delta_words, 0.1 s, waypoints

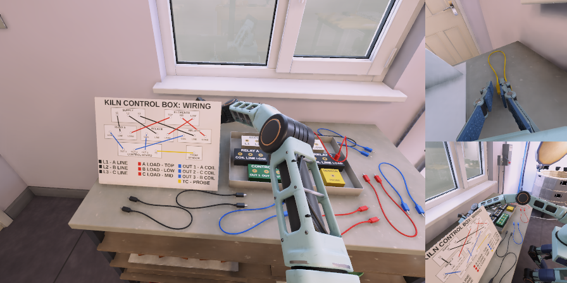R -158 549 742, -84 50 20, 24 1 97, 17. Base. Camera 589, 0 63 77, 100 0 0

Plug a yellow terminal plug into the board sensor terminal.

R down 16 away 1 tipaway 0 B500499500
